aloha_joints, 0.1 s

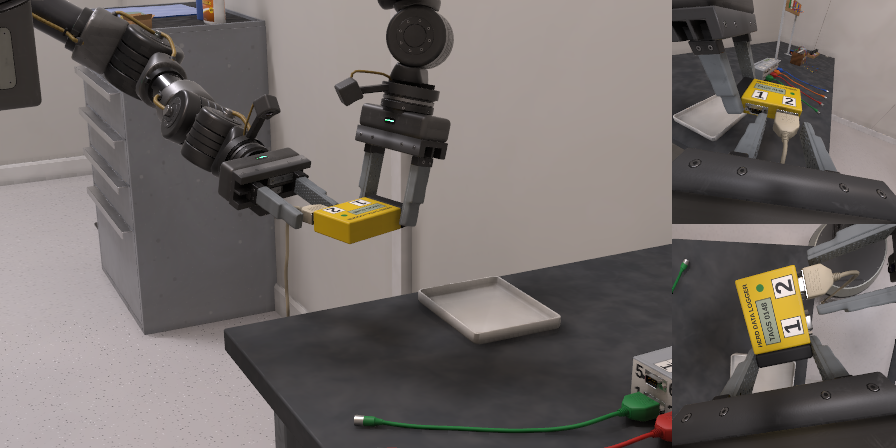R joints 107 43 -129 93 -74 20 124, 475 -414 140, -26 -4 -97, -19 98 1, 65. L joints 58 -15 -103 77 4 -20 -117, 395 -368 138, 19 -95 -26, -98 -20 0, 46. Torso joints 816. Camera -165 -1436 517, 46 83 -31, 87 -49 -2
[1.008, -0.260, -1.792, 1.349, 0.070, -0.344, -2.035, 0.41, 1.866, 0.755, -2.257, 1.628, -1.297, 0.348, 2.162, 0.59, 0.816]

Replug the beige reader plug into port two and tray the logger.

[1.009, -0.260, -1.791, 1.350, 0.069, -0.345, -2.035, 0.42, 1.867, 0.756, -2.253, 1.629, -1.298, 0.351, 2.170, 0.50, 0.816]
